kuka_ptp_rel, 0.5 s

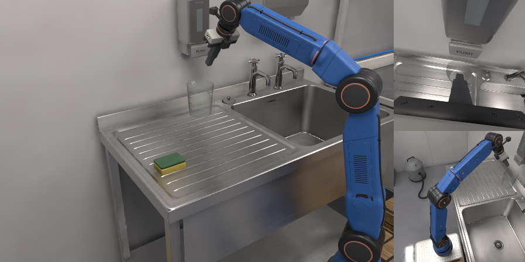R joints 65 7 62 -14 78 23, 503 -732 1153, 1 -58 -82, -100 -1 0, 0. Camera 1291 434 1550, -47 -76 -45, -85 53 -1

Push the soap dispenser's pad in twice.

PTP_REL {A1 -0.08, A2 0.33, A3 -1.06, A4 -3.43, A5 -6.30, A6 0.93}
